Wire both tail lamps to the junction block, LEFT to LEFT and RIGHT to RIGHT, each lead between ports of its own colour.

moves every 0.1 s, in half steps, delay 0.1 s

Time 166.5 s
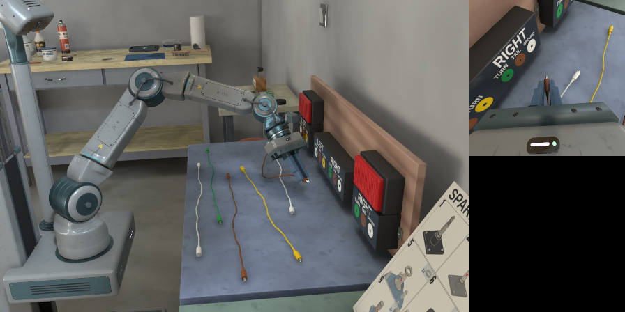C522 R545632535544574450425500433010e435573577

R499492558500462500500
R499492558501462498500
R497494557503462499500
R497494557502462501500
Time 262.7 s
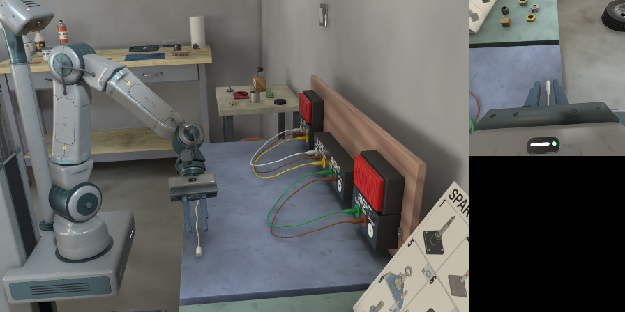C522 R475634472509571430401500488026e398546536

R498500499500508500500
hold
hold
hold
R502510497
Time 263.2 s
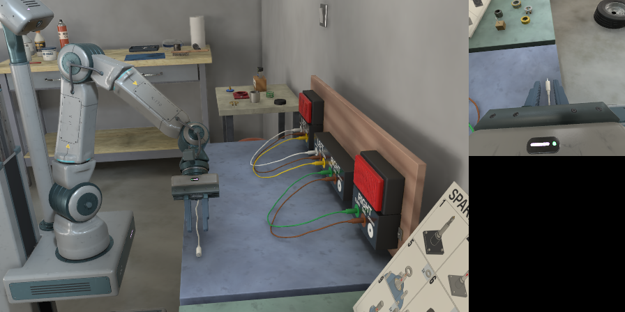C522 R475634472505570429400500494026e402547540

R502522494
R501534491
R499540487
R500538490500502500500
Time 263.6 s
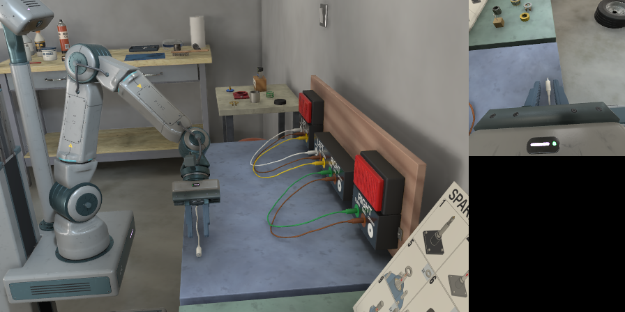C522 R475638471505570429400500493026e406548544

R499530494
R499520497
R501512498
R500506500
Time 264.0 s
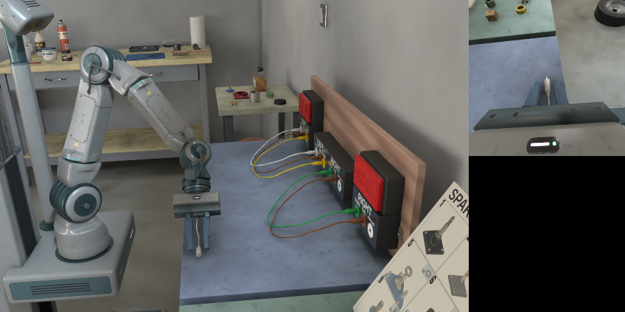C522 R475645469504570429400500494026e413551548

hold
hold
R500500500500500500474
hold
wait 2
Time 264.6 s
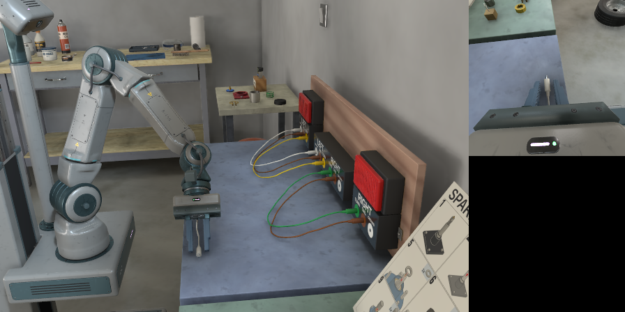C522 R475646469504570429400500494026e414551548

hold
hold
hold
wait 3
R507490500500494500500
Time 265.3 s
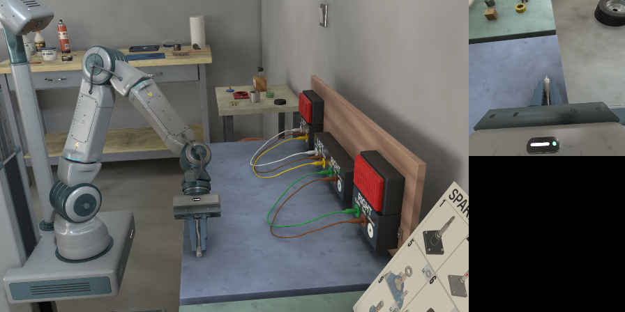C522 R475646469504570429400500494011e414551548

R518476498500488500500
R531458494500482500500
R545448492500474500500
R556454490500468500500
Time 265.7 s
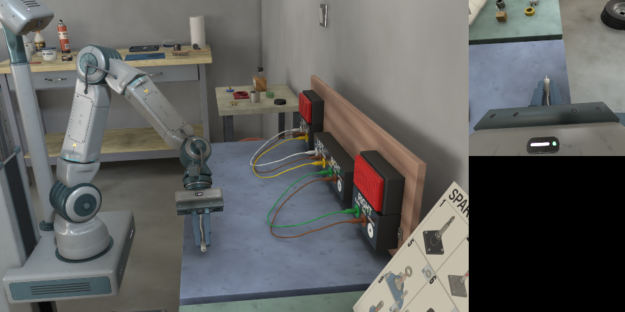C522 R479641468510570430401500486011e410549545

R566468490500464500500
R573482490500462500500
R573490490500462500500
R573494490500462500500
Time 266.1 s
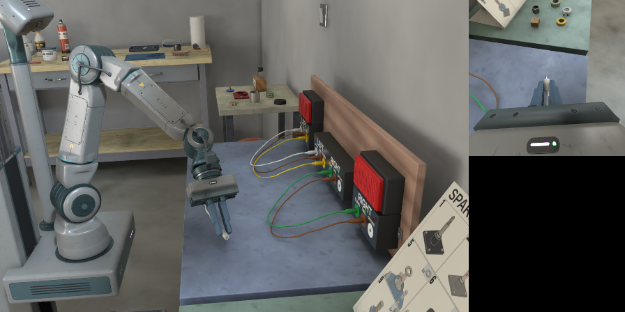C522 R493633466527571435408500461011e409548541

R575494491501462498500
R575496491501462498500
R573494493500462500500
R572494491500462500500
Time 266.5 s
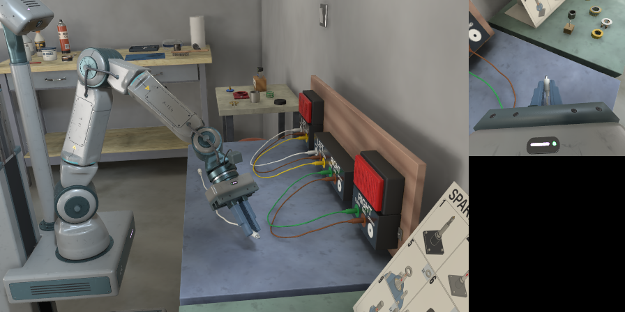C522 R509632464545571445422500437011e415550536

R571494493500460500500
R571494493501460498500
R569494495501462498500
R569494495500462500500
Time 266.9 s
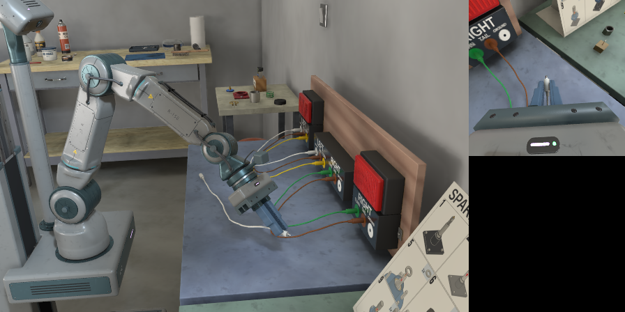C522 R524631462558571460443500418011e419552523

R571494496500462500500
R569494495501462498500
R569494495501460498500
R568496496501460498500
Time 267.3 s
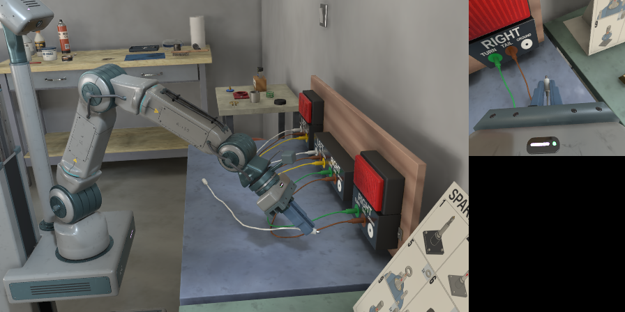C522 R540630461567571477468500405011e424558506

R564502498500462500500
R557510503498466499500
R550516505499470497500
R537514506501478498500
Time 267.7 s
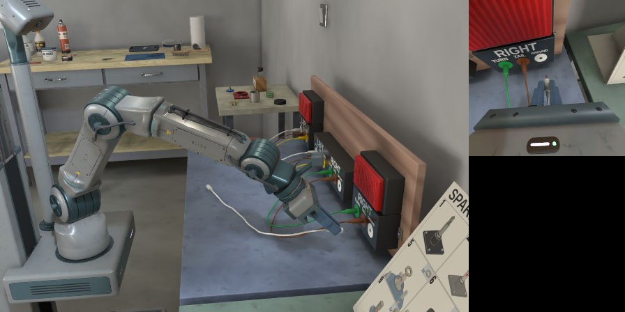C522 R553630460571571496496499400011e431569490

R525510503500488500500
R515504503
R509502504500498500500
R504500501
